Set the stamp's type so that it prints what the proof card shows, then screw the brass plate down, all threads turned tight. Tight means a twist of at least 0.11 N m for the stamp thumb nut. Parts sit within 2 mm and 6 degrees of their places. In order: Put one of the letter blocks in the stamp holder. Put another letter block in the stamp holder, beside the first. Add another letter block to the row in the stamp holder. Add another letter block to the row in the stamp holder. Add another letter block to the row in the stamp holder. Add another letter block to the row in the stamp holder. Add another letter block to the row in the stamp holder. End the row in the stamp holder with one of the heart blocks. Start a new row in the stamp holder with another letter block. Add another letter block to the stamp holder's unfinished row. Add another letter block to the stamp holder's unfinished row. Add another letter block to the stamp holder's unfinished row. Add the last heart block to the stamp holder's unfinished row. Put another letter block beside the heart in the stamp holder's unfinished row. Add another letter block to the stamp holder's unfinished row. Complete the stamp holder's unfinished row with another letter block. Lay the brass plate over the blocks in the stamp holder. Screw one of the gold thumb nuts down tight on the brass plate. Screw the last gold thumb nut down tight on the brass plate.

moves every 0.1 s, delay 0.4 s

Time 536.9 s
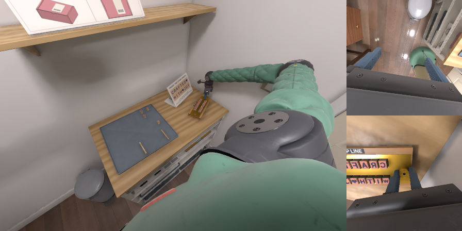C550 R575686466500600501535499594024e635570372 L328627247500600500579500562110e340567121 E462549

R500498499500554500500
R499498499500553500500
R499498499500553501500
R499498499500554501500
R500498500500554500500e496501503
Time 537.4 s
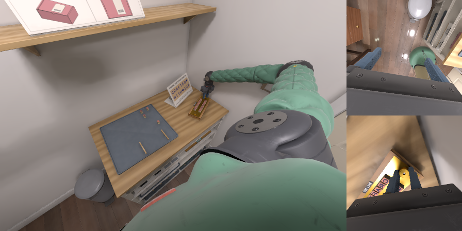C550 R576686466500600500596500529024e636570372 L328627247500600500579500562110e340566121 E462549

R500498500500553500500
R499498500501554500500
R500498499501553500500
R500498499500553501500
R500498500500552500500
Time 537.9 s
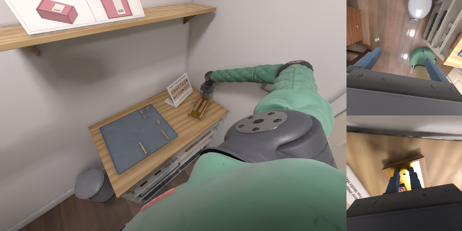C550 R575686466500600500575500434024e635570372 L328627247500600500579500562110e339566121 E462549

R500498500501549500500
R500498500501540500500
R500498499500527500500
R500498499501513500500
hold
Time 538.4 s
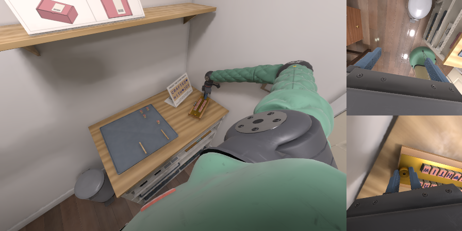C550 R575686466500600500486500401024e635571372 L328626247500600500579500562110e340566121 E462549

hold
R500498499500500500510
R500498499500500500509
hold
hold
hold
